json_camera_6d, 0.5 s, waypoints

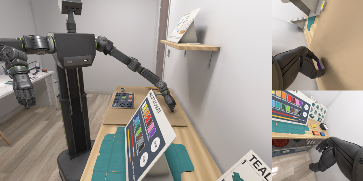R -449 45 648, -3 93 36, 66 29 -70, 47, tips 13 9 104, 18 69 105, 3 69 105, -11 69 102, -23 71 92. L 269 144 1141, 46 82 33, -2 -36 93, 15, tips 13 -20 105, 13 -57 105, 6 -36 59, -8 -34 53, -18 -33 48. Base. Camera 563, 3 -93 -36
{"right": {"position": [-0.449, 0.045, 0.648], "rotation": [0.754, -0.214, 0.620, 0.656, 0.289, -0.697], "gripper": 0.047, "thumb": [0.013, 0.009, 0.104], "index": [0.018, 0.069, 0.105], "middle": [0.003, 0.069, 0.105], "ring": [-0.011, 0.069, 0.102], "little": [-0.023, 0.071, 0.092]}, "left": {"position": [0.269, 0.144, 1.141], "rotation": [-0.887, 0.439, 0.145, -0.024, -0.359, 0.933], "gripper": 0.015, "thumb": [0.013, -0.020, 0.105], "index": [0.013, -0.057, 0.105], "middle": [0.006, -0.036, 0.059], "ring": [-0.008, -0.034, 0.053], "little": [-0.018, -0.033, 0.048]}, "base": [0.000, 0.000, 0.000]}

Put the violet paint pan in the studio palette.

{"right": {"position": [-0.450, 0.045, 0.648], "rotation": [0.755, -0.215, 0.620, 0.656, 0.289, -0.698], "gripper": 0.046, "thumb": [0.012, 0.010, 0.104], "index": [0.018, 0.069, 0.105], "middle": [0.003, 0.069, 0.105], "ring": [-0.010, 0.069, 0.102], "little": [-0.023, 0.070, 0.091]}, "left": {"position": [0.161, 0.101, 1.170], "rotation": [-0.741, 0.253, 0.621, 0.557, -0.285, 0.780], "gripper": 0.000, "thumb": [0.014, -0.029, 0.102], "index": [0.014, -0.049, 0.103], "middle": [0.006, -0.036, 0.056], "ring": [-0.008, -0.034, 0.050], "little": [-0.018, -0.033, 0.045]}, "base": [0.000, 0.000, 0.000]}
